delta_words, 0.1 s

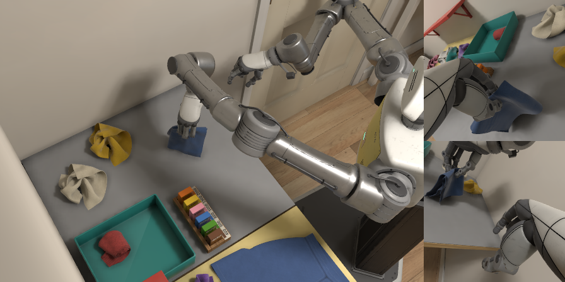R 178 1387 1095, -31 95 -2, -95 -31 -6, 34, tips 13 16 134, 16 85 136, 7 47 81, -11 43 71. L -6 1385 894, 0 100 0, 20 0 98, 1, tips 18 -47 132, 24 -64 135, 7 -64 134, -11 -60 132. Base. Camera 1504, 5 85 52, 100 -6 0

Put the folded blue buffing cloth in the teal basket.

R right 0 open 1t500500500i500500500m500500500r500500500 L left 2 up 23 near 10 cw 4 close 1t501488495i499510497m500504498r500499500 B500500500
